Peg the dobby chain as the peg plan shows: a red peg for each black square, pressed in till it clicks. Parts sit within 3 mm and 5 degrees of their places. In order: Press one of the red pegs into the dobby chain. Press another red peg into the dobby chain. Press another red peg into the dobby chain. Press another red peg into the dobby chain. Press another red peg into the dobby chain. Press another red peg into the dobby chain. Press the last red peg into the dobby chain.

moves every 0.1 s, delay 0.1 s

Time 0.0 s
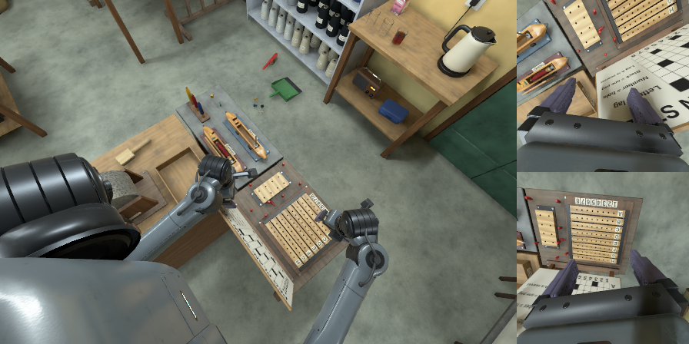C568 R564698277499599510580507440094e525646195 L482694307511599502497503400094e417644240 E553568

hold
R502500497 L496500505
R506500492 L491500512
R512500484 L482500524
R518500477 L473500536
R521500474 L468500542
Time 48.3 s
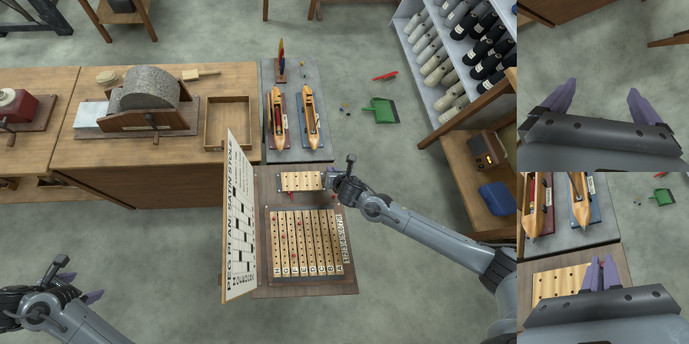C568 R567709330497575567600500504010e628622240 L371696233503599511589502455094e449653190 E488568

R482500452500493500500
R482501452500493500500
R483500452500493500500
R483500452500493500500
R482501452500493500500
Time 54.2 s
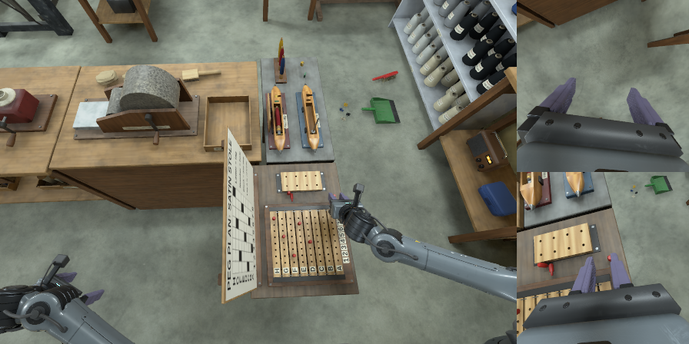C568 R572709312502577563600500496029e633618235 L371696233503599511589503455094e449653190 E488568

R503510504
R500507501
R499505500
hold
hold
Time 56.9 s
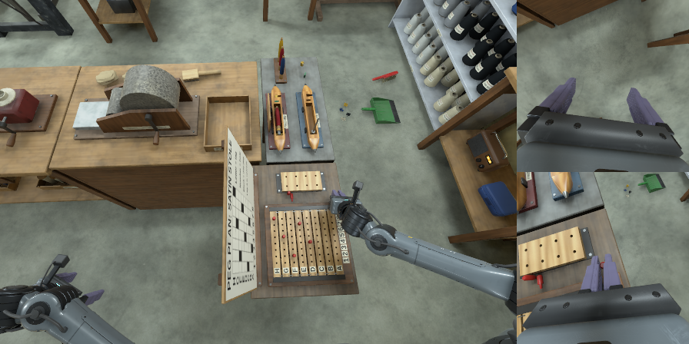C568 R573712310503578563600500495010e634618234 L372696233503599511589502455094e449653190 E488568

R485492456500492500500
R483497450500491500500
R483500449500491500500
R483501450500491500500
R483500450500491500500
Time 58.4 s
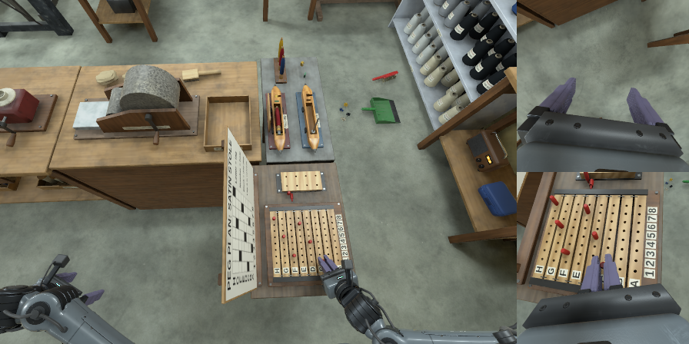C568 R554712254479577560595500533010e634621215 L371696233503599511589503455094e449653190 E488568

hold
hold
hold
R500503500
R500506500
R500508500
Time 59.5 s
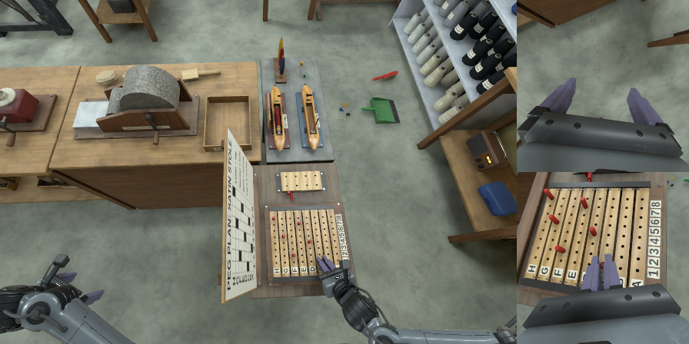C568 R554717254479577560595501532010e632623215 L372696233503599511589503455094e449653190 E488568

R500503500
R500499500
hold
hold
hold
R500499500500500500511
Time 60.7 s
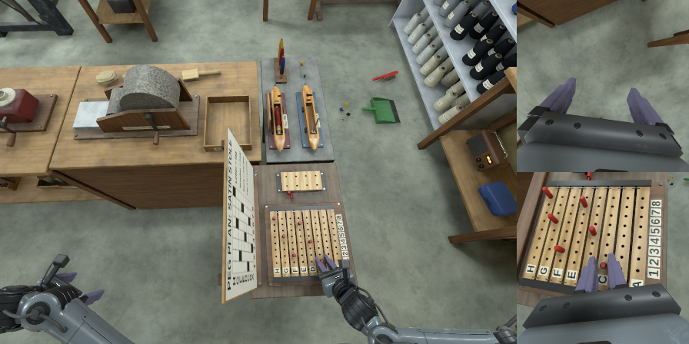C568 R554716254480578559595500532021e632622215 L371696233503599511589503455094e449653190 E488568

R498487507
R494489515500501500508
R488493529501502500500
R483496541501503500500
R481498546500503500500
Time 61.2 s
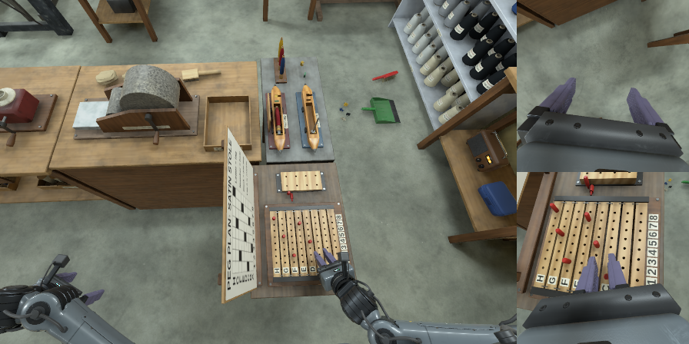C568 R550710263481577560595500530021e631624219 L372696233503599511589503455094e449653190 E488568

R482499547500502500500
R482499547500502500500
R482500547500503500500
R482500546500503501500
R482499546500503501500
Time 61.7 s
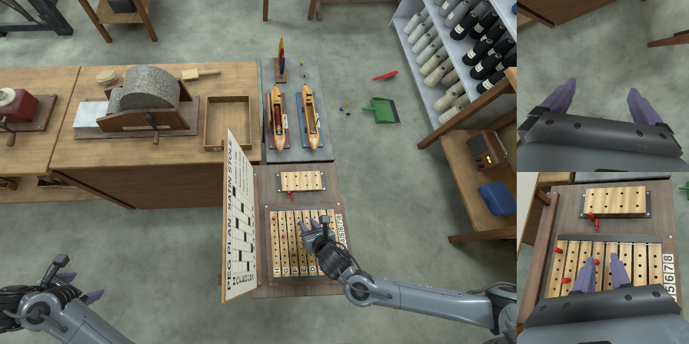C568 R540710289484577562597500525029e622631229 L371696233503599511589503455094e449653190 E488568

R482499546500503500500
R482500545500502500500
R485501538500502500500
R489503530500502500500
R493504518500502500500
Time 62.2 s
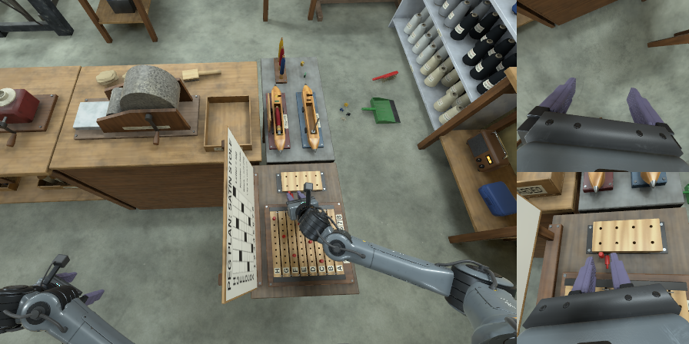C568 R531710312487577563598500520029e611638238 L371696233503599511589503455094e449653190 E488568

R496505509
R498505503
R500504501
hold
hold
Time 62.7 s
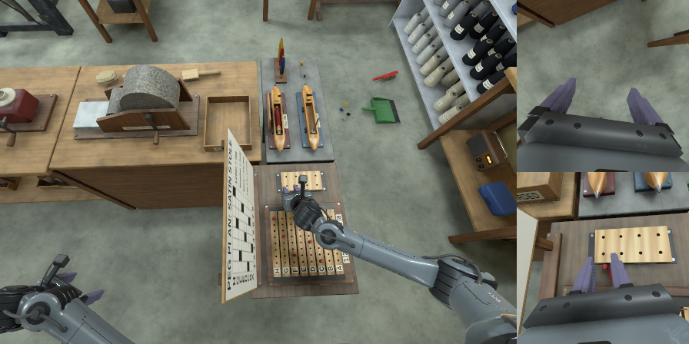C568 R529713316488577563598500519029e608639239 L371696233503599511589503455094e449653190 E488568

hold
R500507499
R500513499
R500515499
R500514500
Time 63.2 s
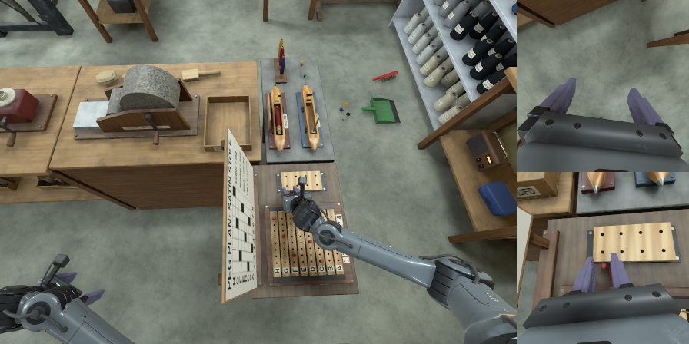C568 R529717316488577563598500519029e607640239 L371696233503599511589503455094e449653190 E488568

R500511500
R500506500
hold
hold
R500500500501500500471
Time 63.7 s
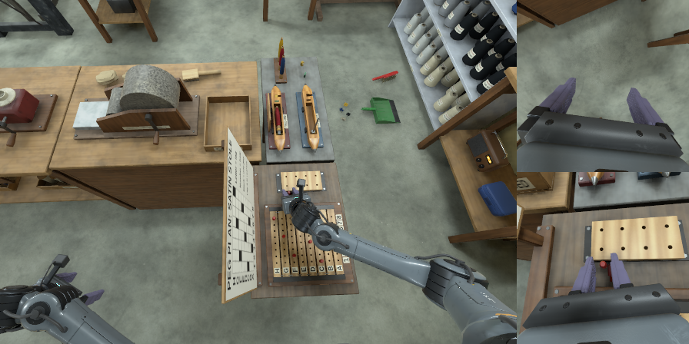C568 R529720316488577563598500519029e605641239 L372696233503599511589503455094e449653190 E488568

hold
hold
hold
hold
hold
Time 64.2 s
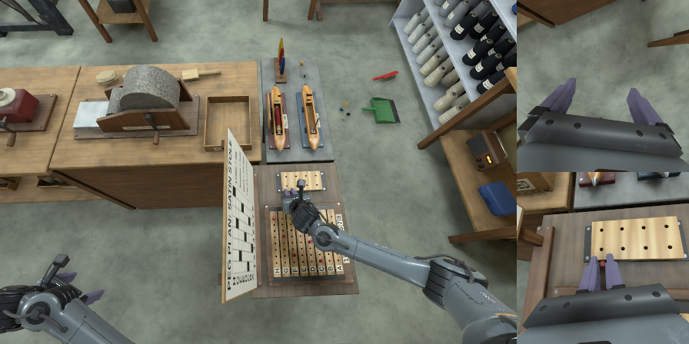C568 R529720316488576563598500519011e605641239 L371696233503599511589503455094e449653190 E488568

hold
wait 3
R500488500
R501476499e509496497
R506476494500501500500
R513482486500502500500
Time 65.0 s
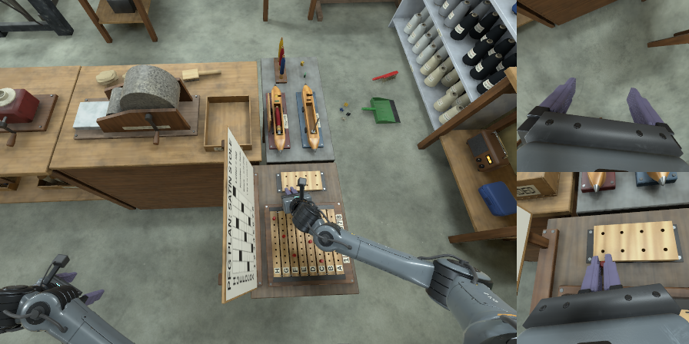C568 R530714316488576563598500519010e609639237 L372696233503599511589503455094e449653190 E488568

R522488476500502500500
R530493468500502500500
R533497464500503500500
R533499464500503500500
R533501463500503500500
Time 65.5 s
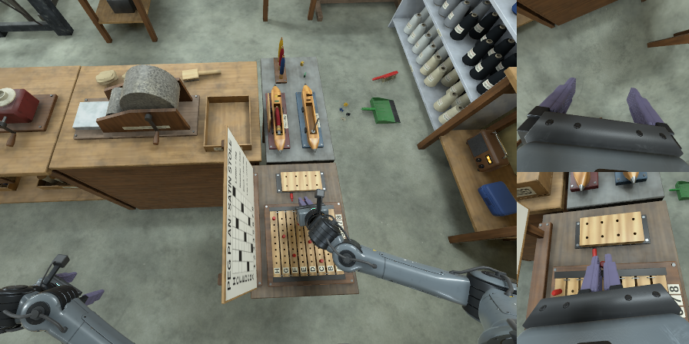C568 R544709300491577564599500515010e624630230 L372696233503599511589502455094e449653190 E488568

R533501464500503500500
R530502467500503500500
R525503473501503500500
R516505482
R508506491500501499500
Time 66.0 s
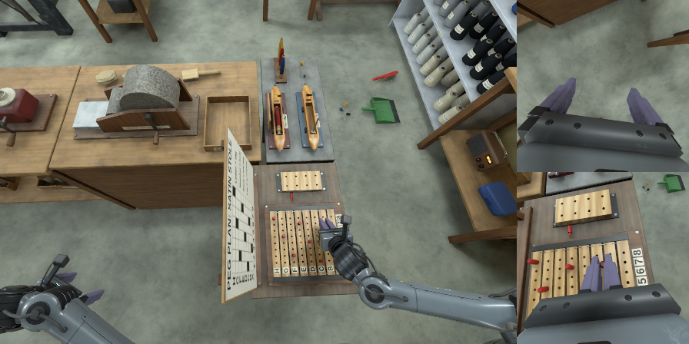C568 R560710283493576564600501510010e632622223 L372696233503599511589502455094e449653190 E488568

R503505497
R501504499
hold
R500501500
hold
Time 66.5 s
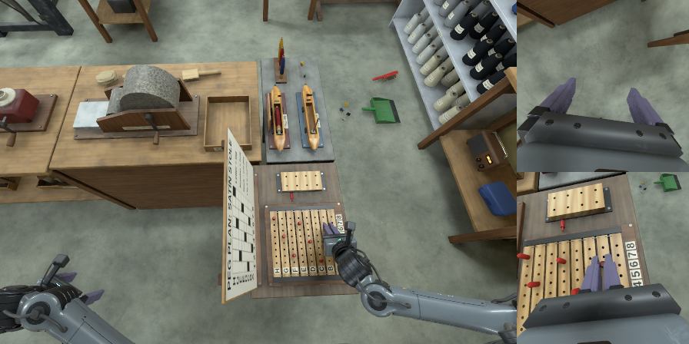C568 R561712281495576564600500509010e632623223 L372696233503599511589503455094e449653190 E488568

hold
hold
R500504500
R500507500
R500507500
R500507500
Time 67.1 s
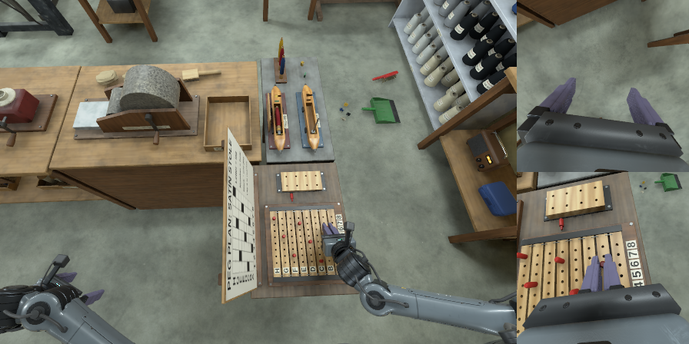C568 R561714281494576564600500509010e631624223 L371696233503599511589503455094e449653190 E488568

R500509500
R500510500
R500510500
R500509500
R500503500
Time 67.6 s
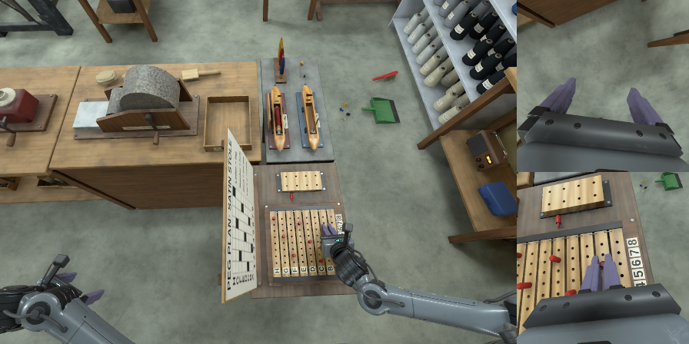C568 R561717281494576565600500509010e630625222 L372696233503599511589503455094e449653190 E488568

R500500500499500500500
R500499500
hold
hold
R500499500500500500511
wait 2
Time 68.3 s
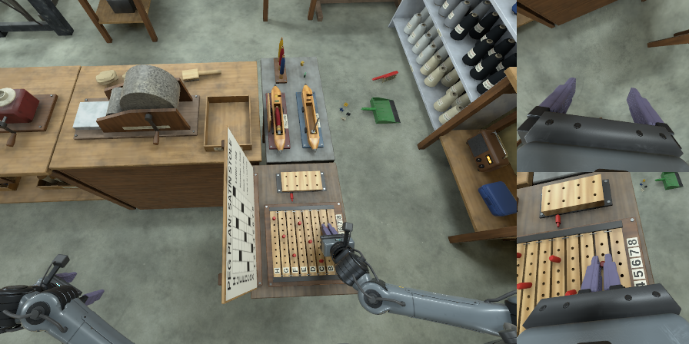C568 R561717281494577564600500509010e630625223 L371696233503599511589503455094e449653190 E488568

hold
hold
hold
R500494500
R500484500
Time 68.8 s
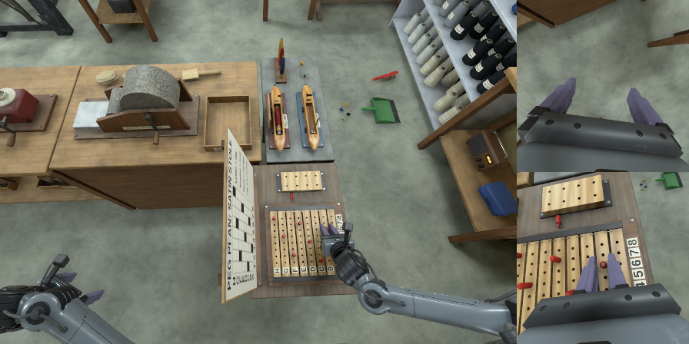C568 R561716281494576564600500509021e631624223 L371696233503599511589503455094e449653190 E488568

R498480503
R493482508
R484487517500500500503
R475492527
R470495534
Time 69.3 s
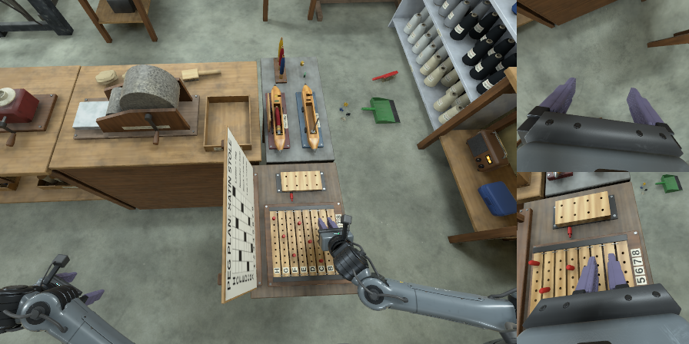C568 R555707288494577564600500509021e629625226 L372696233503599511589503455094e449653190 E488568

R468498536
R468501535500499500500
R469505534
R472509532
R476512527
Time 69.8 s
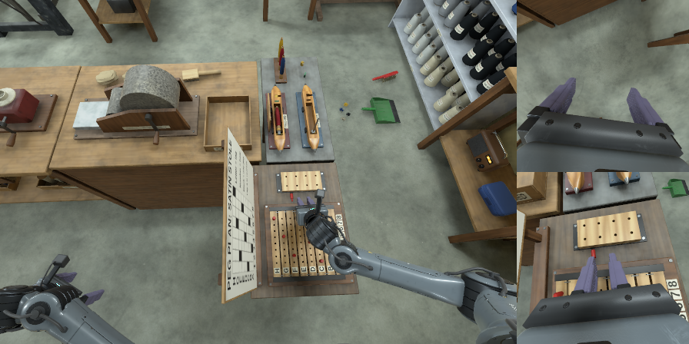C568 R538709307494577564600500509024e614637234 L371696233503599511589503455094e449653190 E488568

R483513518
R491513510
R496511504
R499509501
R500506500
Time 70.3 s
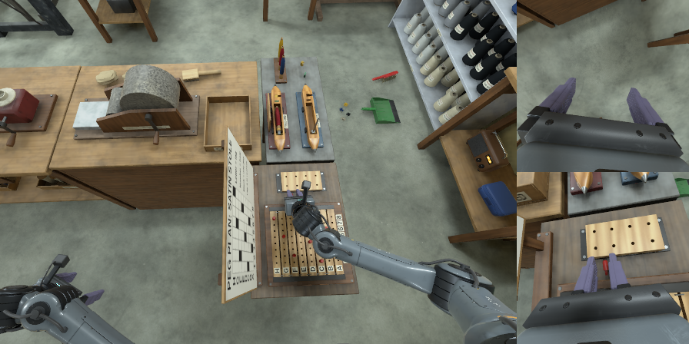C568 R532716313494577564600500510024e607641236 L371696233503599511589503455094e449653190 E488568

hold
hold
hold
R500500500500500500496
hold
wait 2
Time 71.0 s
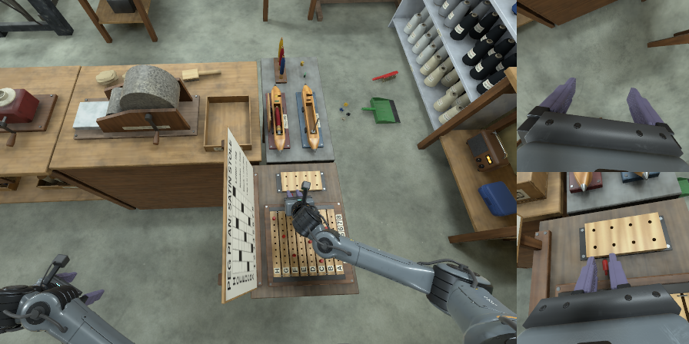C568 R532716313494577564600500510020e607641236 L371696233503599511589503455094e449653190 E488568

hold
hold
R500504500
R501510500500501500500
R501512500
R500511500
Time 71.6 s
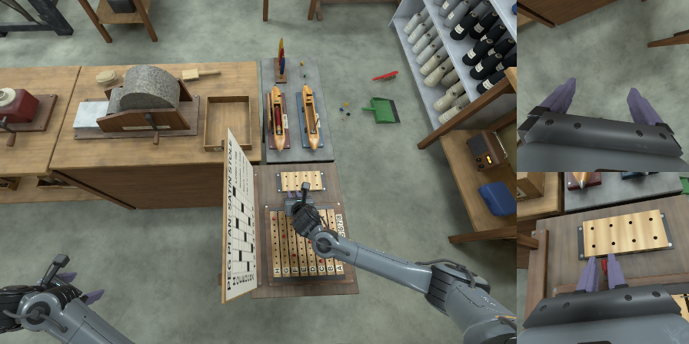C568 R533720313494577564600500509020e605642236 L371696233503599511589503455094e449653190 E488568

R500509500
R500507500
R500506500
R500505500
R499503500
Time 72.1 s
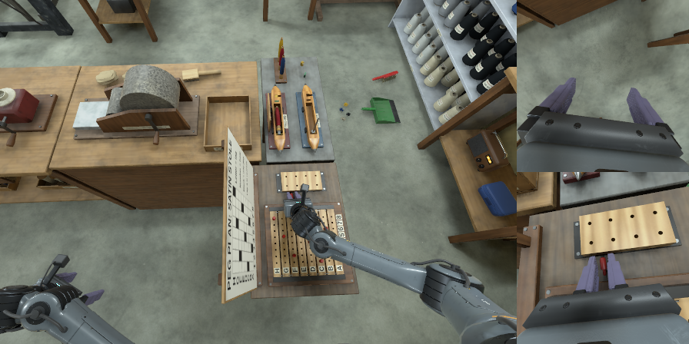C568 R533724313494576564600500509020e604642236 L371696233503599511589503455094e449653190 E488568

hold
R500500500
R501500500500500500480
hold
hold
hold
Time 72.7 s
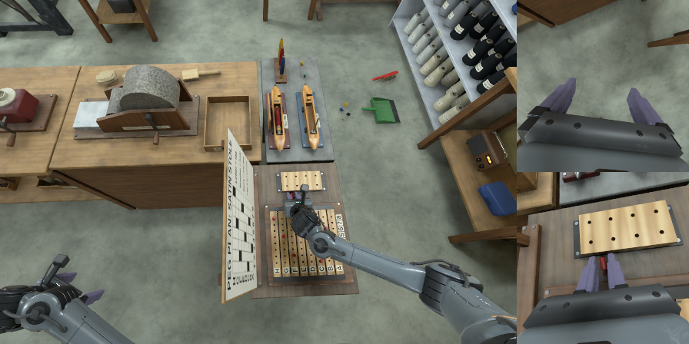C568 R533724313494576564600500509020e604642236 L371696233503599511589503455094e449653190 E488568

hold
hold
hold
hold
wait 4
R500491500e502500497
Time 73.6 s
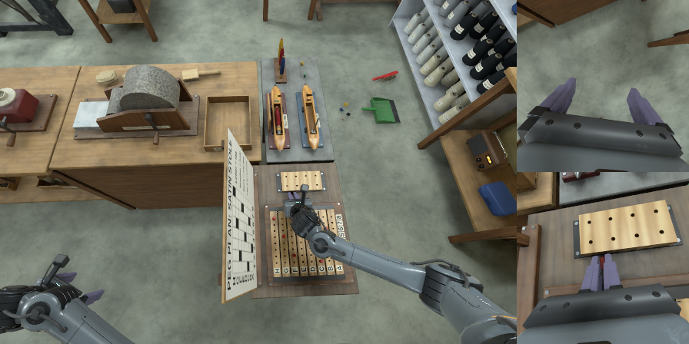C568 R533724313494577564600500509010e604642236 L371696233503599511589503455094e449653190 E488568

R500483500500501500500
R500483502499505500500
R500487506499509500500
R500491513499513500500
R500495518499516500500
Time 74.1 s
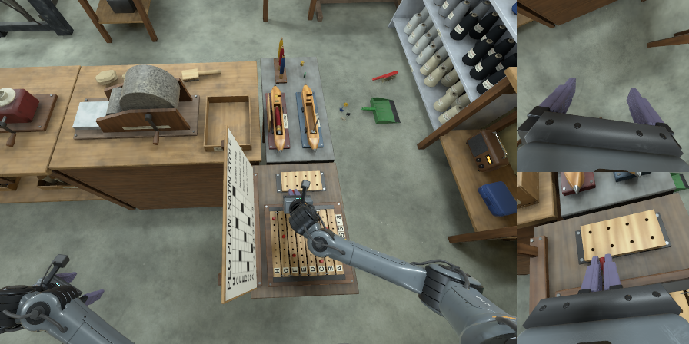C568 R533716316502577563600500496010e601643237 L371696233503599511589503455094e449653190 E488568

R501497522500518500500
R501499522500518500500
R501502519500518499500
R501503516501517499500
R500504511501512499500
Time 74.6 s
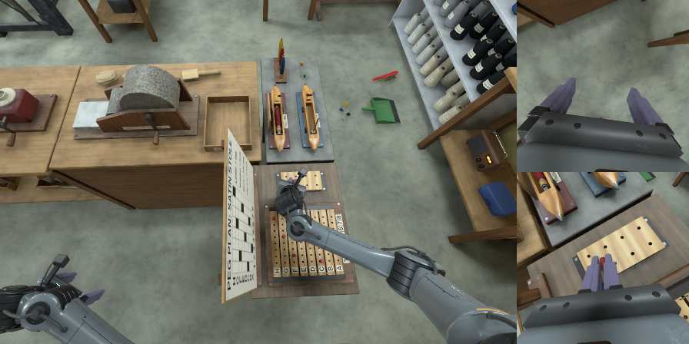C568 R533717327523577559593500464010e586646245 L371696233503599511589503455094e449653190 E488568

R500505505501507500500
R501505501501504500500
R501504500
R500502500
R500501500
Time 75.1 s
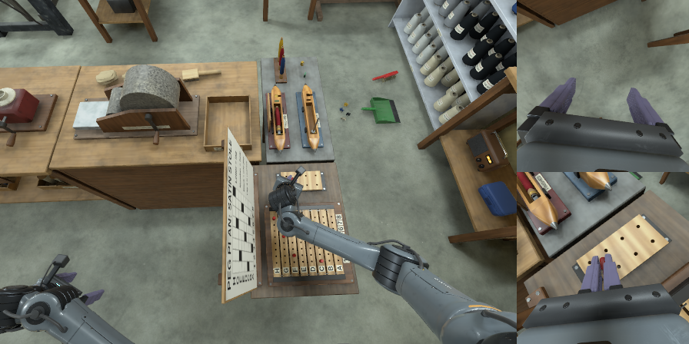C568 R533719328527576558590500457010e581647247 L371696233503599511589503455094e449653190 E488568

hold
hold
R500500500500500500511
hold
hold
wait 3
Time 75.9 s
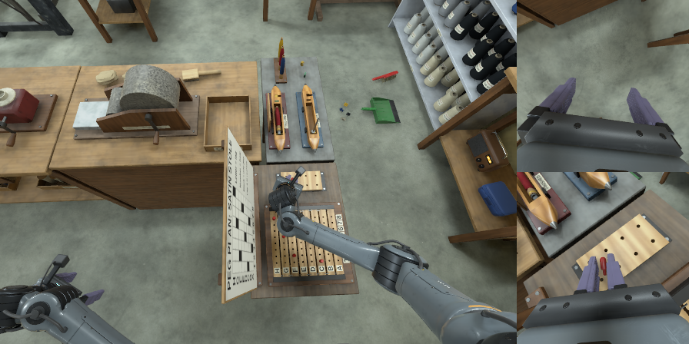C568 R533719328527576558590500457021e581647246 L371696233503599511589503455094e449653190 E488568

R500498500
R500489500
R500480500499500500500
R500480501495500502500
R500484501491500504508
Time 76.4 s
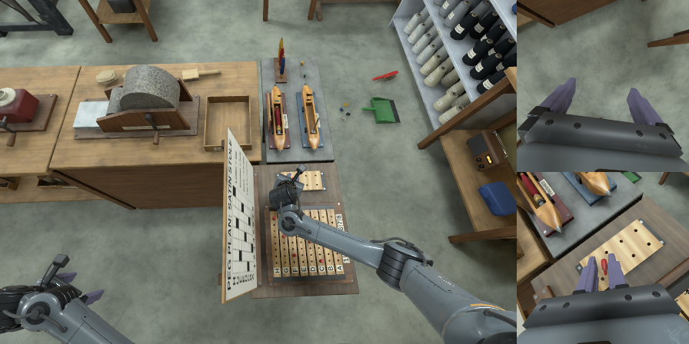C568 R533712328526579556590500457021e584646248 L372696233503599511589503455094e449653190 E488568

R500489500487500506500
R499493500485500507500
R499497499484500508500
R500499499483500508500
R501500499483500508500
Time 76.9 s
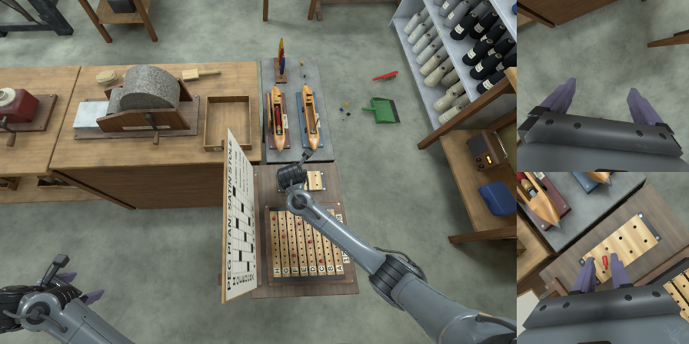C568 R533709328515594531590500457029e576650239 L371696233503599511589503455094e449653190 E488568

R500500500483500508500
R500500499483500508500
R500500499484500508500
R500500499484500508500
R499500499483500508500
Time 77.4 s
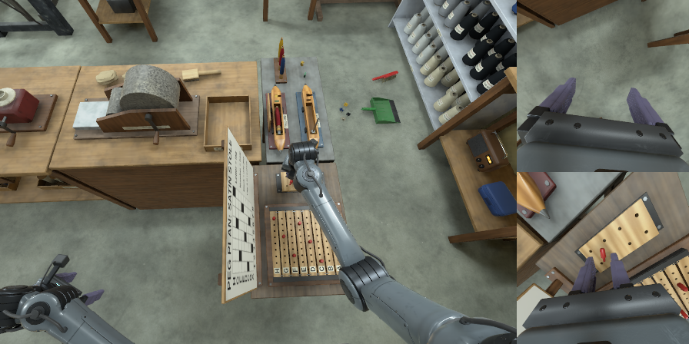C568 R533709327500600500591500458029e559649241 L372696233503599511589503455094e449653190 E488568

R499499500483500508500
R500499500483500508500
R500500499483500508500
R500500499483500508500
R500501500484500507500
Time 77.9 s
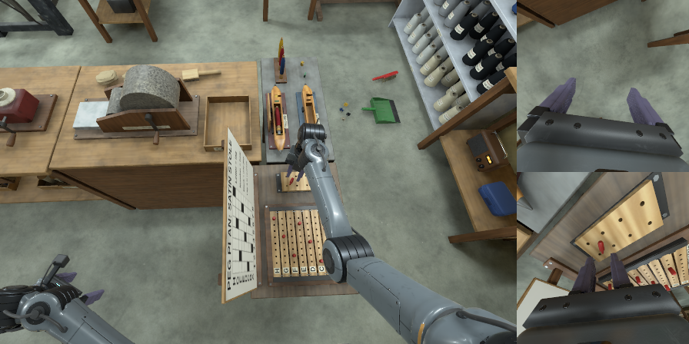C568 R533709327485593467591500458029e550642256 L371696233503599511589503455094e449653190 E488568

R500503501485500507500
R500504500488500505500
R500504500493500503500
R500505500497500502500
R500504500
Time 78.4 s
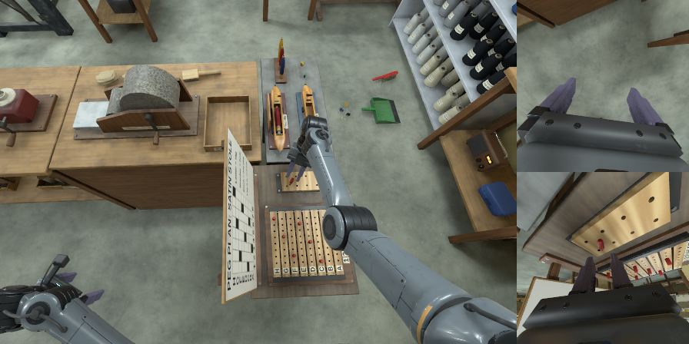C568 R533711327477584451591500458029e551634269 L371696233503599511589503455094e449653190 E488568

R500502500
hold
hold
hold
R500507500500502500500
R500513499500503500500
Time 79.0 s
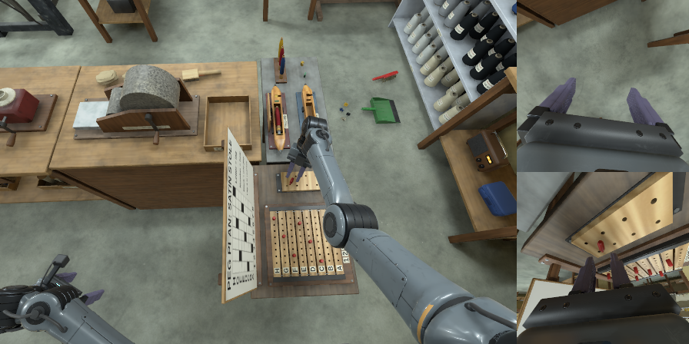C568 R533712327477584451591500458029e551633270 L371696233503599511589503455094e449653190 E488568

R500515499
R500514500
R500510501
R500506501
hold
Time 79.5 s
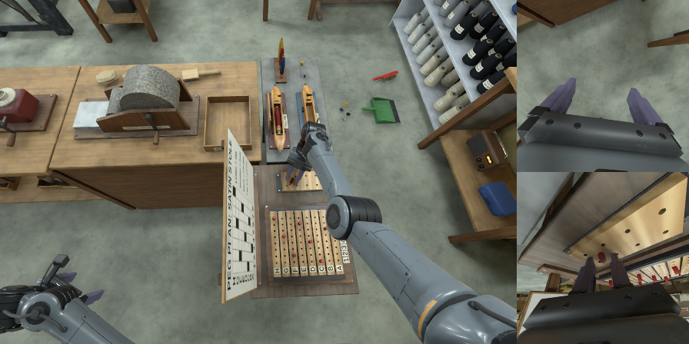C568 R533719326476584451590500456029e552630274 L372696233503599511589503455094e449653190 E488568

hold
R500500499500500500471
hold
hold
hold
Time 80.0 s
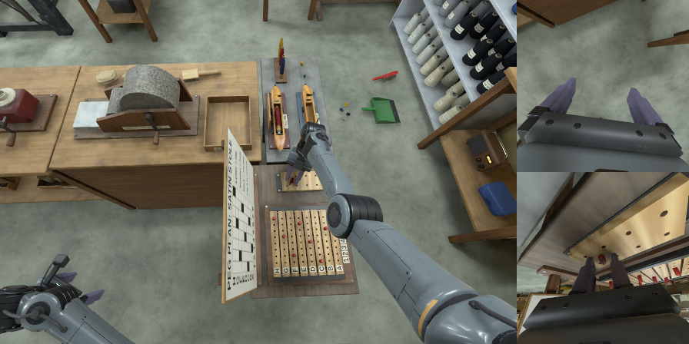C568 R533719326476584451590500456029e552630274 L371696233503599511589503455094e449653190 E488568

hold
hold
hold
hold
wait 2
R500488501
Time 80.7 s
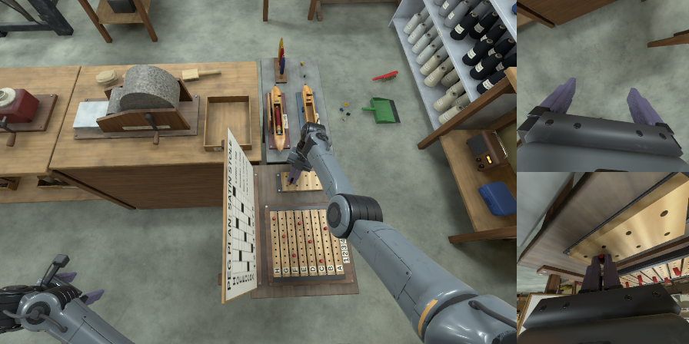C568 R533719326476584451590500456010e552630274 L371696233503599511589503455094e449653190 E488568

R500476501501500500500
R500476499505500499500
R501481496509500497500
R504488491513499496500
R507493487516498496500
